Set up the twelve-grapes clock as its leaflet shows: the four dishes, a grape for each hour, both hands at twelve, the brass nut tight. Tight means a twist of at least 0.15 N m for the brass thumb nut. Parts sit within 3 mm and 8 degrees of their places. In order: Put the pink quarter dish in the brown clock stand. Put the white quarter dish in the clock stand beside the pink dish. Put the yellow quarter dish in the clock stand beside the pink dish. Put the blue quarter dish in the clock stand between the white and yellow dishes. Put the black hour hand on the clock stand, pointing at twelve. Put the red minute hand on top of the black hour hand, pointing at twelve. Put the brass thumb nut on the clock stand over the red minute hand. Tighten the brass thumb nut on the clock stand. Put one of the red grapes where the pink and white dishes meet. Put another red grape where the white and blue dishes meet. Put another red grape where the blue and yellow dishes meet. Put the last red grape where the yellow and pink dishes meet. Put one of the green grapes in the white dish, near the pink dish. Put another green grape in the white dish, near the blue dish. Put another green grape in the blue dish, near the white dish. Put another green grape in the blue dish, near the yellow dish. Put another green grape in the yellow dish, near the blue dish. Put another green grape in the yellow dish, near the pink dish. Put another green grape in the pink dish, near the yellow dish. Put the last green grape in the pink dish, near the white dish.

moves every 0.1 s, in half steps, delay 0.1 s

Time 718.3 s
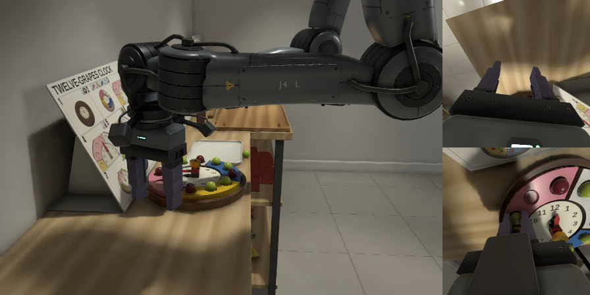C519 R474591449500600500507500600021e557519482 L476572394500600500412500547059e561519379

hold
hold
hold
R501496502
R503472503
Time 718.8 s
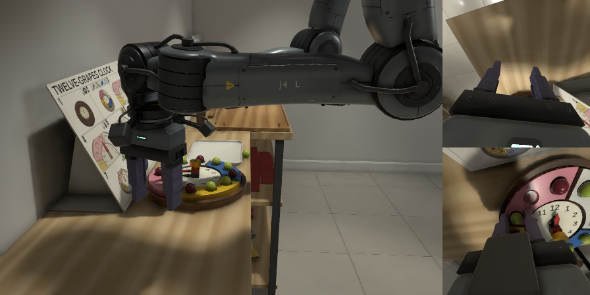C519 R474591449500600500507500600035e557519482 L476572394500600500412500547059e561519379

R506446510
R525442539
R546452569
R563474588
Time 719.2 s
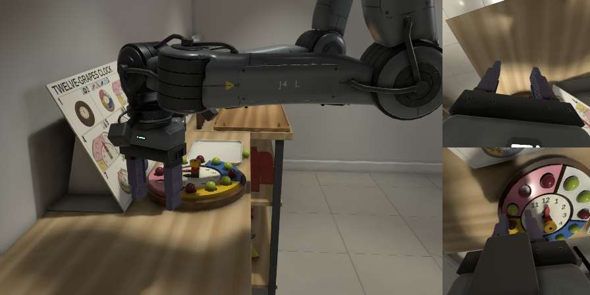C519 R476582452500600500507500600035e561521484 L475572394500600500412500547059e561519379

R566492596
R566500599
R566502599
R568502597
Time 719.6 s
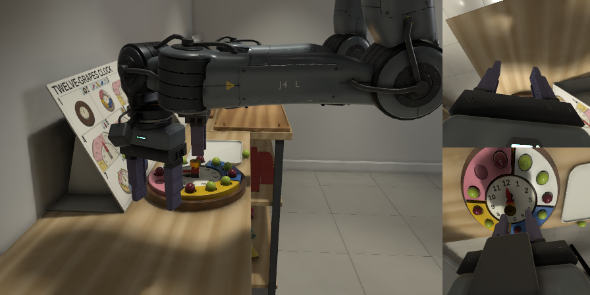C519 R490578473500600500507500600035e579522491 L476572394500600500412500547059e561519380

R568500597
R565500597
R565500597
R566502596
